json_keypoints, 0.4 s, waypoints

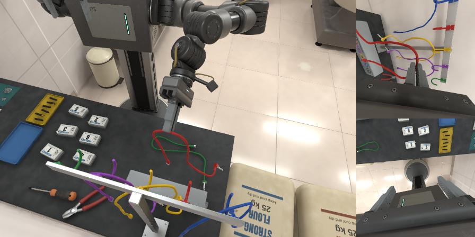R 314 -42 466, 0 0 -100, 0 -100 0, 110. L 676 354 409, 89 -12 -44, 37 -36 86, 5. Base. Camera 953 410 879, -55 -6 -83, -14 99 2
{"right": {"points": [314.0, -42.4, 586.0, 314.0, 22.5, 466.0, 314.0, -107.5, 466.0]}, "left": {"points": [569.1, 368.9, 460.8, 680.8, 349.6, 419.4, 671.5, 358.5, 397.7]}, "base": [0.0, 0.0, 0.000]}

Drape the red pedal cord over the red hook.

{"right": {"points": [314.1, -42.6, 585.9, 314.1, 22.3, 465.9, 314.1, -107.7, 466.0]}, "left": {"points": [632.8, 395.7, 485.2, 750.8, 378.3, 468.7, 746.8, 381.1, 449.2]}}
